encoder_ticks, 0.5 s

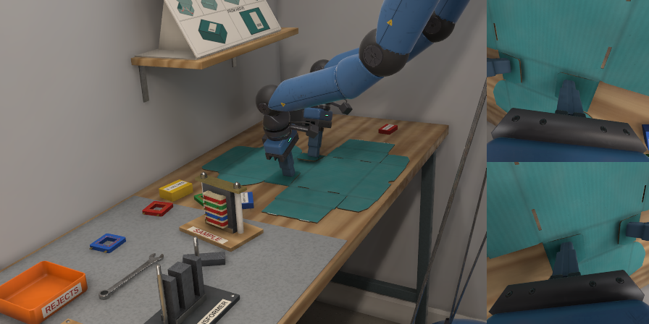R joints -8 20 52 21 -70 2, 524 -75 22, 1 34 -94, 0 94 34, 0. L joints -8 20 52 21 -70 1, 526 76 23, 1 -34 -94, 0 94 -34, 0. Torso joints 831. Base. Camera -143 1323 595, 51 -78 -36, -85 -52 -7
1951,2275,2636,2283,1256,2067,0,1954,2275,2639,2284,1255,2065,0,831,0,0,2048

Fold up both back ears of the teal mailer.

1971,2177,2875,2114,1099,2114,0,1972,2174,2880,2114,1102,2117,0,831,0,0,2048
